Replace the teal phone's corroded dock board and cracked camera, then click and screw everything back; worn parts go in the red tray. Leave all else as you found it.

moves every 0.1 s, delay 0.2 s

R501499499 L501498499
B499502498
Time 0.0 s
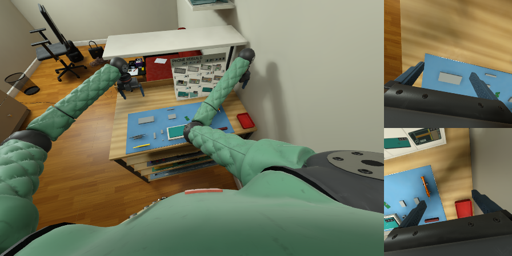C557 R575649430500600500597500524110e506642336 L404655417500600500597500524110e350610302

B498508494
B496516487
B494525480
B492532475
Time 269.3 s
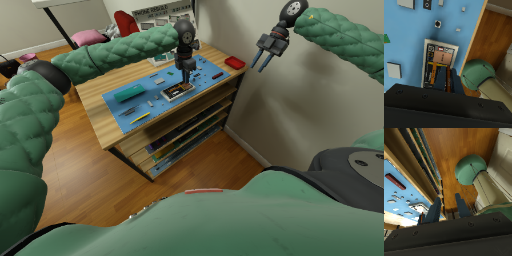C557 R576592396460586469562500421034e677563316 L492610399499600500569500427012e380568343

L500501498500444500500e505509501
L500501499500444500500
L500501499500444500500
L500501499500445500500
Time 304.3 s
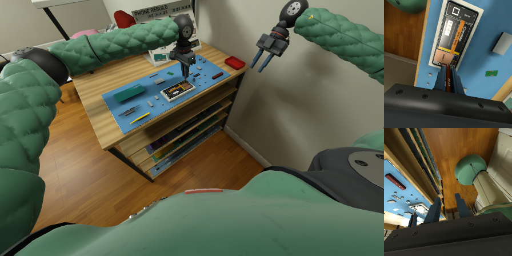C557 R576592396460586469562500421034e677563316 L492610410500600499433501574012e383560345

L499499499500503500500
hold
hold
L500500499500499500500
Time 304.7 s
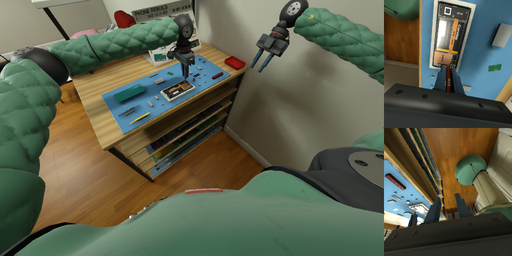C557 R576592396460586469562500421034e677563316 L491610410500600499442501582012e383560345

L500501499500495500500
L500501499501476500500
L499499499501456500500e505504502
L499499499500446500500
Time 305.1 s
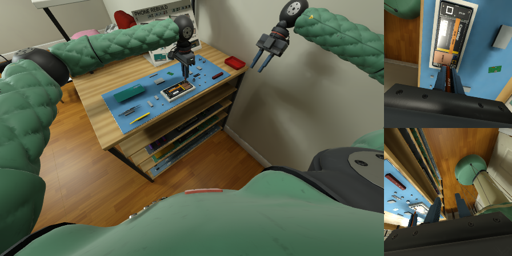C557 R576592396460586469562500421034e677563316 L491611410500600499436501577012e383560345

L499499499500445500500
L500499499500444500500e507506503
L500499499500445500500
L499499498500446500500
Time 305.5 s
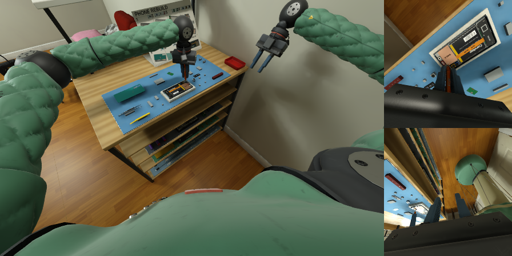C557 R576592396460586469562500421034e677563316 L491611410500600500400500508012e383562345

L499499498500446500500e506507502
L499499498500445500500
L500499499500444501500
L500499499500444501500e508507503
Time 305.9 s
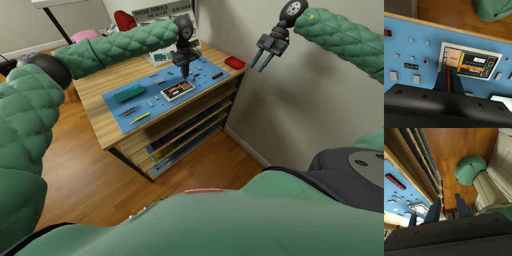C557 R576592396460586469562500421034e677563316 L491611410500600500426500433012e383563345

L500499499500444500500
L499499498500446499500e504508501
L499499498500445500500
L499499498500444500500
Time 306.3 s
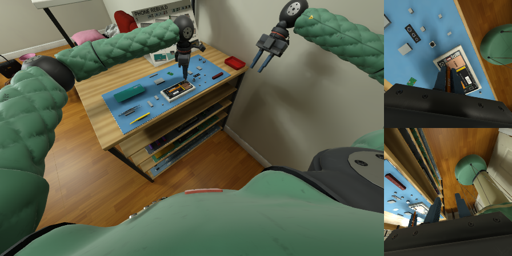C557 R576592396460586469562500421034e677563316 L491611410499600500501500400012e384565345

L500499499500444500500e507509502
L500499499500446500500
L500499499500446500500
L500499499500444500500e506510501
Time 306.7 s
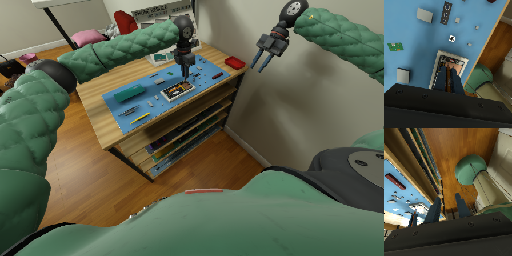C557 R576592396460586469562500421034e677563316 L491611410500600499574500433012e384568345

L500499498500444500500
L500499498500445500500
L500499499500445500500e506510501
L500499499500445500500
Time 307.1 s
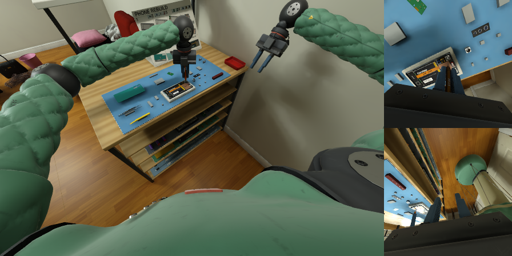C557 R576592396460586469562500421034e677563316 L491611410500600499599500510012e384571344

L499499499500445500500
L499499499500444500500e507511501
L499499499500445500500
L499499499500445500500
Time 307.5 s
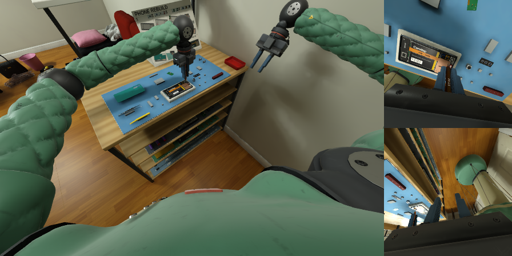C557 R576592396460586469562500421034e677563316 L491611410500600499560501580012e385575344

L500499499500448500500e506511500
L500499499500462501500
L499499498500477500500
L499499498500489500500
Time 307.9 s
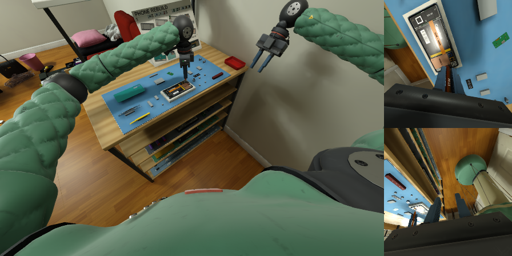C557 R576592396460586469562500421034e677563316 L492611410500600499486501599012e386580344

hold
hold
L499498499500504500500
L499496499500511500500
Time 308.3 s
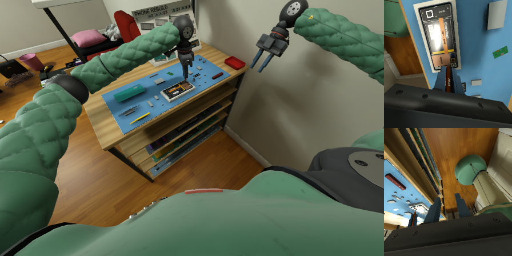C557 R576592396460586469562500421034e677563316 L492611410500600499472501596012e387581344

L500496499501528499500
L500497499501545499500
L499498498500554500500e501488503
L499498498500555500500
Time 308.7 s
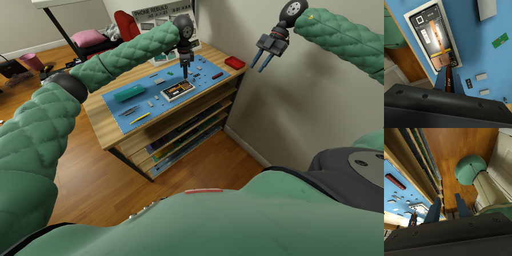C557 R576592396460586469562500421034e677563316 L492610410501600500501500600012e386579344

L499498499500556499500
L500498499500556499500
L499498499500554500500e503491503
L499498498500554500500
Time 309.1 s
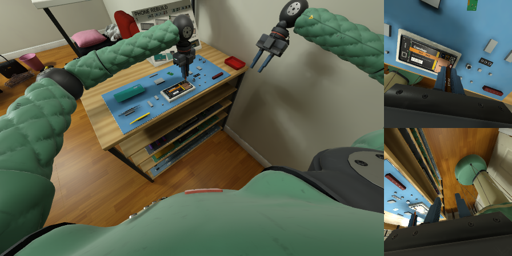C557 R576592396460586469562500421034e677563316 L491610410501600499575500566012e385575344

L499498499500556500500
L500498499500556499500e504493503
L500498499500555499500
L499498499500554500500
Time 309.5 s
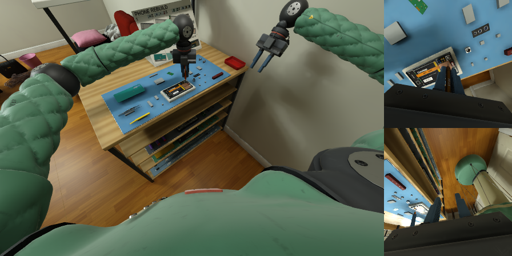C557 R576592396460586469562500421034e677563316 L491610410500600499599500490012e384571344

L499499498500555500500
L499498499500555499500e503494502
L499498499500555499500
L499498499501555500500
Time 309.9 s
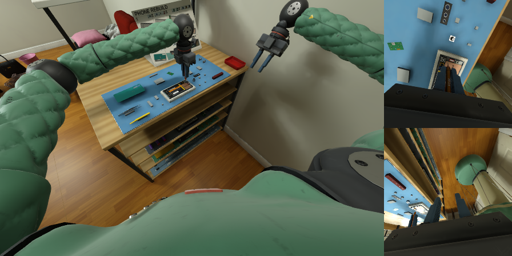C557 R576592396460586469562500421034e677563316 L491610410500600499560499420012e384568345

L499499499501556500500
L499498499500555500500e505494503
L500498499500555499500
L500498499500556499500
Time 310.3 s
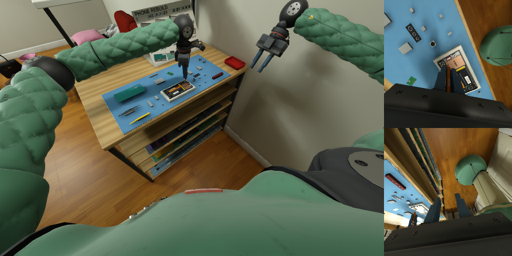C557 R576592396460586469562500421034e677563316 L491610410500600499483499402012e383566345

L499499499500555499500
L499498499500554500500e504496502
L500498499501554500500
L500498498501554499500
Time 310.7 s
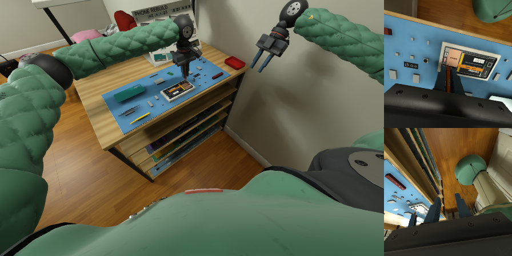C557 R576592396460586469562500421034e677563316 L491610410500600499415499447012e383564345

L499499498500555499500e504499502
L499498499500554500500
L500498499500555500500
L500499499500553499500e504498502
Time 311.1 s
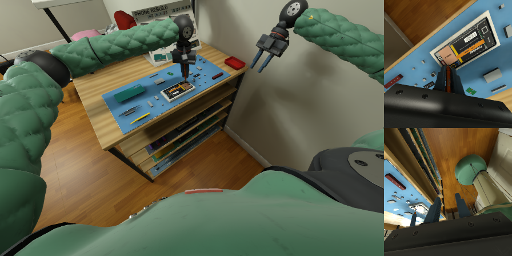C557 R576592396460586469562500421034e677563316 L491610410500600500403500525012e383561345

L499498499500537499500
L499497499500517500500
L499498498500507500500
hold
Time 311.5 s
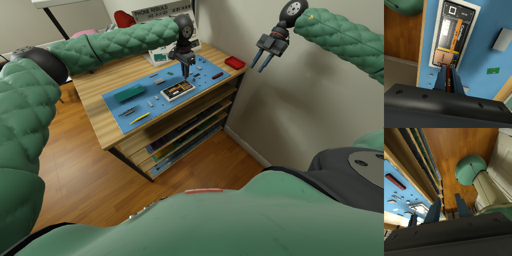C557 R576592396460586469562500421034e677563316 L491610410500600500437501578012e383559345

hold
hold
L500501499500498500500
L500502499500494500500
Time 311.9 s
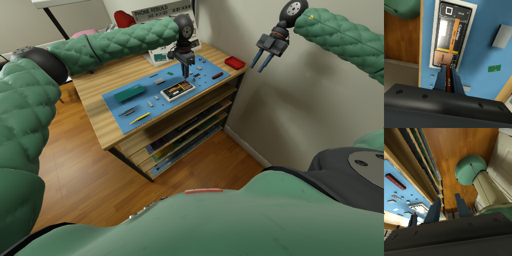C557 R576592396460586469562500421034e677563316 L491610410500600499440501580012e383559345

L499501499500476500500
L499500499500456500500
L499500499500447500500
L499500499500445501500e506507502
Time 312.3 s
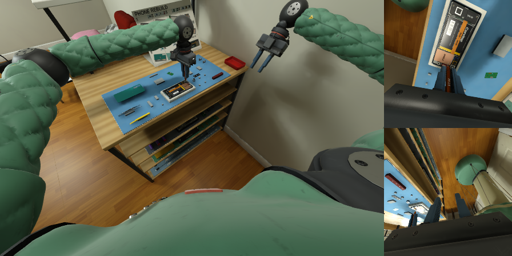C557 R576592396460586469562500421034e677563316 L492611410500600499422501563012e383560345

L499500499500444501500
L499500499500444501500e506506502
L499500499500445500500
L499500498500445500500e505505502
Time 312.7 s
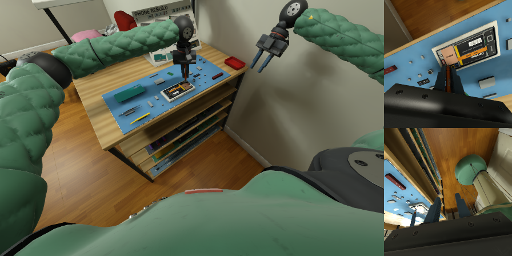C557 R576592396460586469562500421034e677563316 L491611410500600500401500485012e383563345

L499500498500445500500
L499500498500445500500
L500500498499445500500
L500500499499445500500e507509502
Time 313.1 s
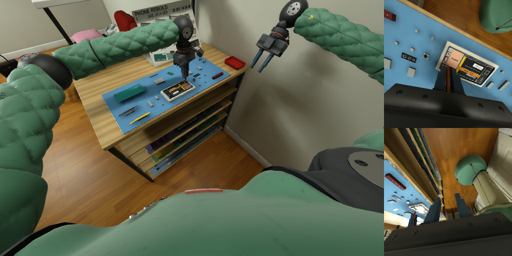C557 R576592396460586469562500421034e677563316 L491611410500600500444500417012e383564345

L500500499500445500500
L500500498500445500500
L500500498500444500500e507510502
L500500499500445500500
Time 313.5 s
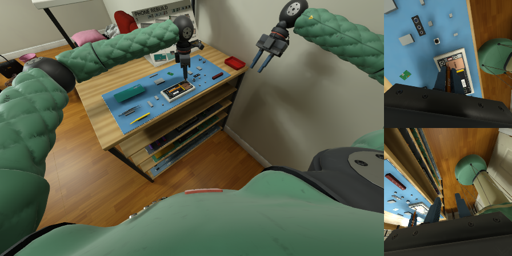C557 R576592396460586469562500421034e677563316 L491611410500600500523500403012e383567345

L500500499500445500500e507509502
L500500499500446500500
L500500499500446500500e506510501
L500500499500444500500
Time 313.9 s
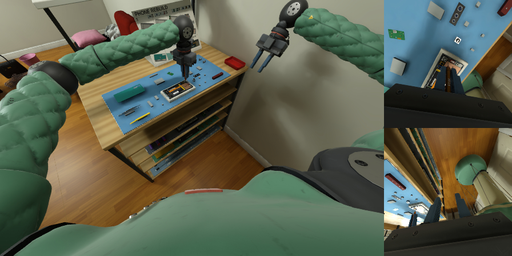C557 R576592396460586469562500421034e677563316 L491611410500600499587500451012e384569345

L500500499500445500500
L500500499501445500500e506511501
L500500499501445500500
L500500499500446500500e507511501
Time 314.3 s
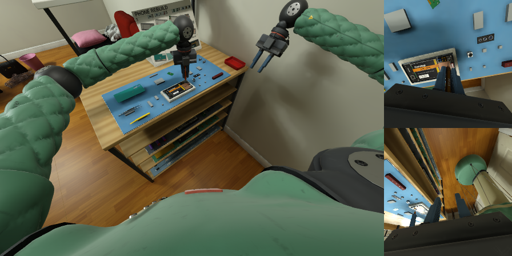C557 R576592396460586469562500421034e677563316 L491611410500600499595501532012e385573344

L500500499500446500500
L500500499501444500500
L500500499501445500500e506512500
L499500499500447500500
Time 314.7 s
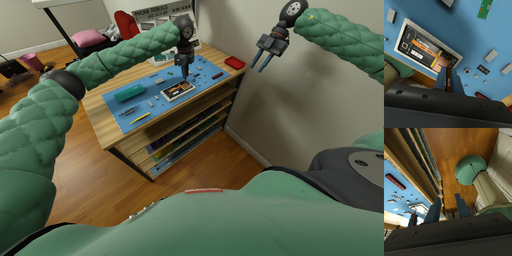C557 R576592396460586469562500421034e677563316 L491611410500600499542501591012e386576344

L499500499500460499500
L499500499500477499500
L499500499500489500500
hold
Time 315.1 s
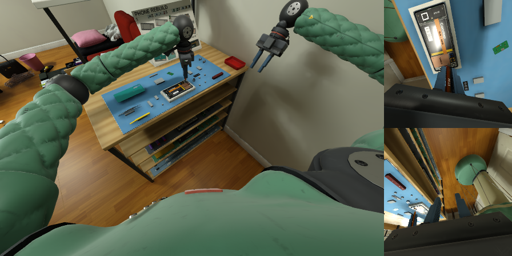C557 R576592396460586469562500421034e677563316 L491611410500600499477501597012e387581344

hold
L500498499501505500500
L500497499501512500500
L499497498500529500500
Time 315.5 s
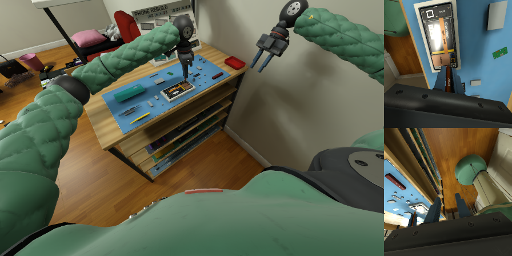C557 R576592396460586469562500421034e677563316 L491611410500600499471501596012e387582344

L499497498500545499500e501489503
L499498499500553499500
L499497499500556499500
L499498498500556500500
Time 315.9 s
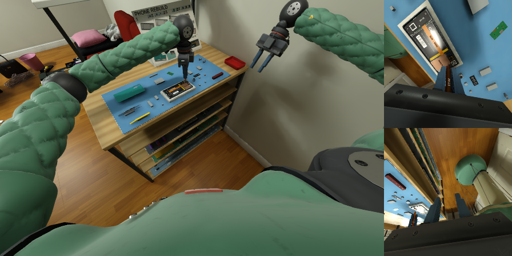C557 R576592396460586469562500421034e677563316 L492610410500600500520500598012e386579344

L499498499500555500500e503491503
L500498499500554499500
L500498499500556499500
L499499498500556500500e503491503
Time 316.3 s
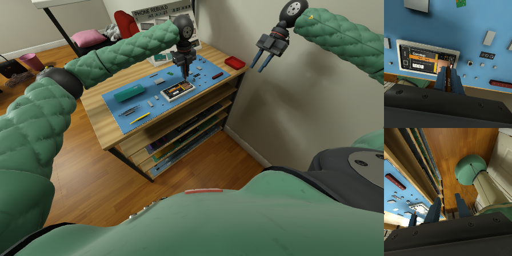C557 R576592396460586469562500421034e677563316 L491610410500600499586500551012e385575344

L499498499500556500500
L499498499500554499500
L499499498500555499500
L499498499501554499500e504493503
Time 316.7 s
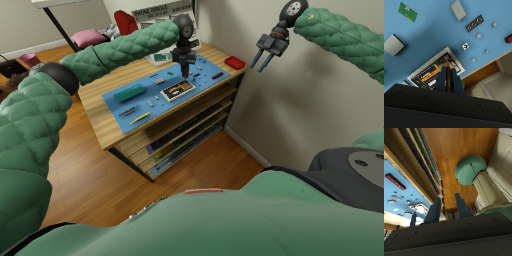C557 R576592396460586469562500421034e677563316 L491610410500600499595500470012e384570344

L500498499501554500500
L500498499500555500500
L500498499500555500500
L499498499500556499500e503494502
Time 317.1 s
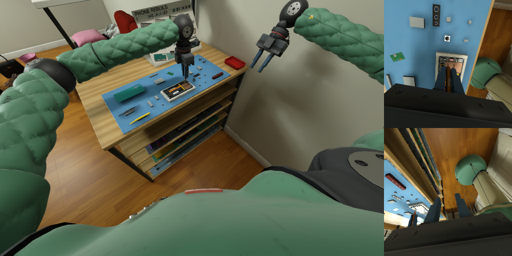C557 R576592396460586469562500421034e677563316 L491610410500600499543499410012e384567345

L499499499500554499500
L499498499500554500500
L499498499501554500500
L500498499501555499500e504498502
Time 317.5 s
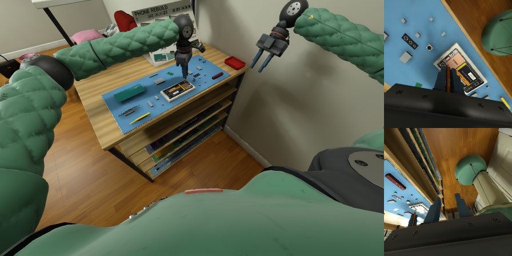C557 R576592396460586469562500421034e677563316 L491610410500600499463499407012e383565345

L500499499500555499500
L499498498500556500500
L499498498500556500500e504497502
L499498499500555499500
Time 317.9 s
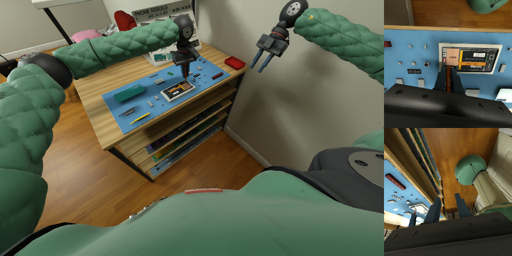C557 R576592396460586469562500421034e677563316 L491611410500600499407500464012e383563345

L500499499500554499500
L500499499500556499500e504498502
L499498499500553500500
L499498499501535500500
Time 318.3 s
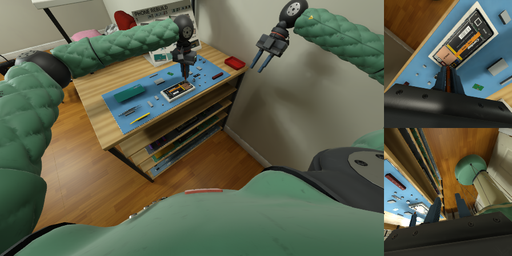C557 R576592396460586469562500421034e677563316 L492611410500600499411500545012e383562345

L500498498500519499500
L499498499500507499500
L499498499
hold
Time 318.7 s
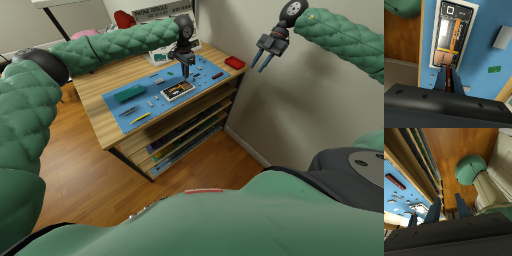C557 R576592396460586469562500421034e677563316 L492610410500600499440501580012e383560345

hold
L499500499500499500500
L499501499500495500500
L499501499500476500500
L499500499500456501500e507504503
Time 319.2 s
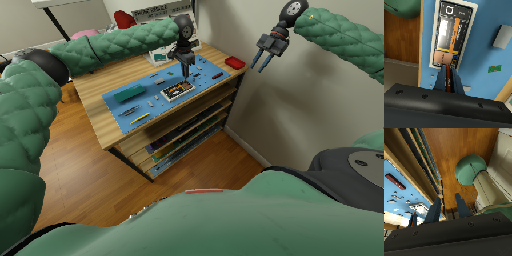C557 R576592396460586469562500421034e677563316 L492611410501600500440501580012e383560345

L499500499500447501500
L499500499500445500500
L499500498500445500500e504507501
L499500498500444500500
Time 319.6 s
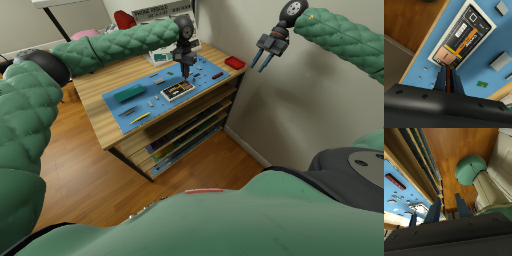C557 R576592396460586469562500421034e677563316 L491611410500600500407500537012e383561345

L499500498500444501500
L500500499499445501500e508507503
L500500499499445500500
L500500498500446500500
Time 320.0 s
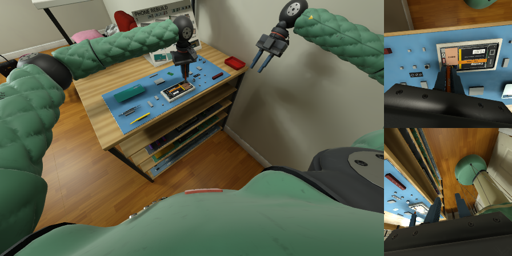C557 R576592396460586469562500421034e677563316 L491611410500600500410500456012e383564345

L499500498500445500500e506508502
L500500499500445500500
L500500499500445500500
L500500498500445500500e505510501
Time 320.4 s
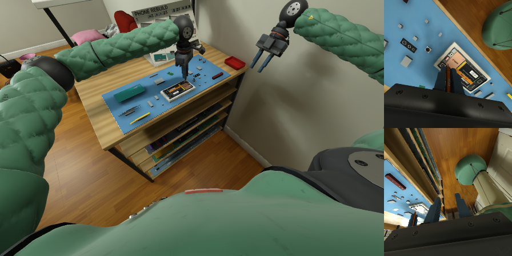C557 R576592396460586469562500421034e677563316 L491611410500600499472499404012e383565345

L500500498500446500500
L500500499500446500500e505508501
L500500499500444500500
L500500499500445500500
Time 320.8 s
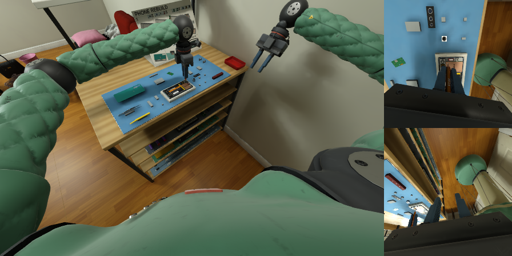C557 R576592396460586469562500421034e677563316 L491611410500600500551500414012e384568345

L500500499500446500500e506511501
L500500499500446499500
L500500499500445500500
L500500499500444500500e507511501
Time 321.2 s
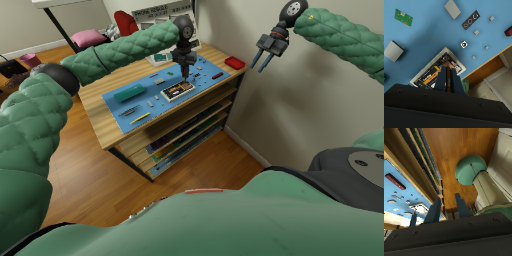C557 R576592396460586469562500421034e677563316 L491611410500600499598500480012e384571345

L500500499500446500500
L500500498500445500500
L500500498500445500500e507511501
L500500499500445500500
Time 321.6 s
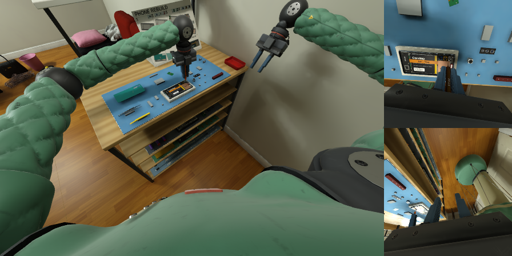C557 R576592396460586469562500421034e677563316 L491611410500600499581500558012e385575344

L499500499500445500500
L499500499500448500500
L499500499500461500500e507509501
L500500499500478500500
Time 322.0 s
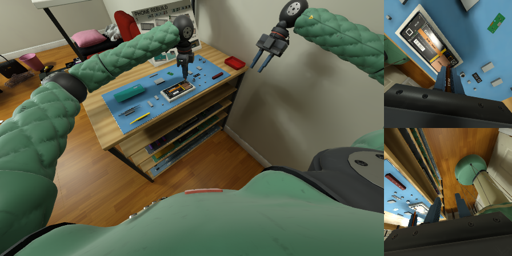C557 R576592396460586469562500421034e677563316 L491611410500600499513501599012e386580344

L499500499500489500500
hold
hold
L499499499501505500500
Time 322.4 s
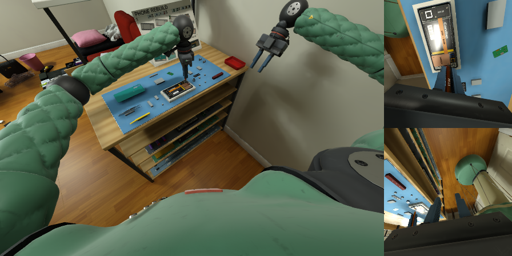C557 R576592396460586469562500421034e677563316 L491611410500600499472501596012e387582344

L499497499501512500500
L499497499500529500500
L500497498500546500500e502490503
L500498498500554500500
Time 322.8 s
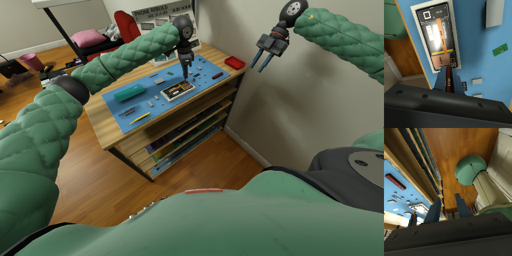C557 R576592396460586469562500421034e677563316 L491611410500600500479500598012e387581343

L499497498500554499500
L499498499500554499500e502491503
L499499499500555499500
L500498499500555499500
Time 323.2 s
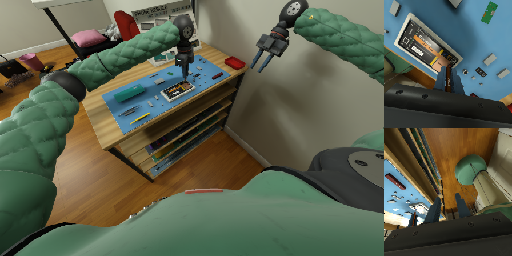C557 R576592396460586469562500421034e677563316 L491610410500600499550500586012e386577344

L499498499501556499500e503492503
L499498498501555500500
L499498498500556500500
L500498499500556500500
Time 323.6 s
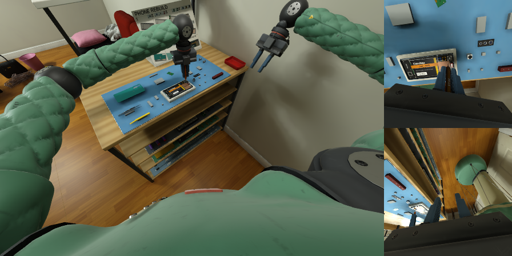C557 R576592396460586469562500421034e677563316 L491610410501600499598499522012e384573344

L500498499500555499500e504492503
L499499499500554499500
L499498499501554499500
L499499498501555500500
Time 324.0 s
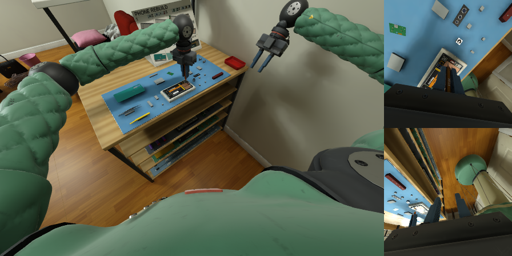C557 R576592396460586469562500421034e677563316 L491610410501600499581499442012e384569344

L499498499501554500500e505495503
L500498499500554500500
L499498499500555500500
L499499499500555499500e505496503
